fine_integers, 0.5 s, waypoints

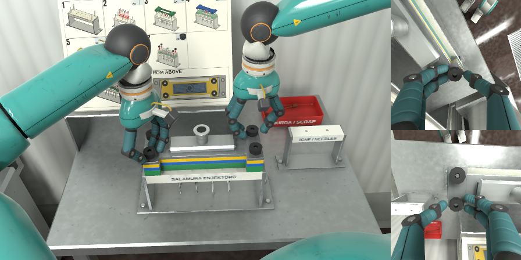R 468 -126 189, 0 1 -100, 26 96 1, 30, tips 0 -25 145, 12 23 146, -12 23 146. L 494 96 187, 0 0 -100, -57 82 0, 28, tips 0 23 145, 12 -22 146, -12 -22 146. Base. Camera -24 165 692, 71 -24 -66, -36 -93 -5
46767,-12637,18860,-4164,-31097,-147,3046,0,-2468,14501,1151,2308,14630,-1152,2269,14629,49377,9626,18655,9461,-29927,-41,2763,0,2278,14491,1151,-2220,14596,-1152,-2169,14586,0,0,0

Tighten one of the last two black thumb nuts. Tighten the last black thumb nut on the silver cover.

46838,-12661,18823,12954,-28674,-188,3125,0,-2486,14461,1152,2338,14685,-1151,2275,14622,49379,9450,18682,23900,-20406,-8,3094,0,2401,14591,1151,-2334,14697,-1152,-2195,14582,13,-40,5
